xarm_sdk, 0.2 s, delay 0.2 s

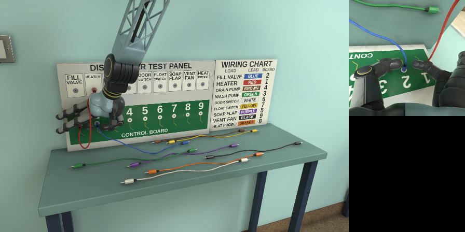R 907 299 101, 53 10 -84, 21 95 24, 22, tips 0 -24 158, 30 124 157, 0 22 160, -30 125 157. Camera 117 626 450, 70 -62 -34, -65 -76 3
arm.set_servo_cartesian([907.3, 298.6, 100.7, 163.9, 29.0, 159.8])
arm.set_gripper_position(124)
arm.move_thumb(0.0, -23.6, 158.1)
arm.move_index(30.3, 124.4, 156.7)
arm.move_middle(0.0, 22.0, 160.2)
arm.move_ring(-30.3, 124.8, 156.8)

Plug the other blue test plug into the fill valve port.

arm.set_servo_cartesian([907.2, 296.9, 99.4, 162.2, 28.5, 159.5])
arm.set_gripper_position(116)
arm.move_thumb(0.0, -22.8, 157.6)
arm.move_index(30.3, 124.6, 156.6)
arm.move_middle(0.0, 20.7, 159.9)
arm.move_ring(-30.3, 124.5, 156.9)
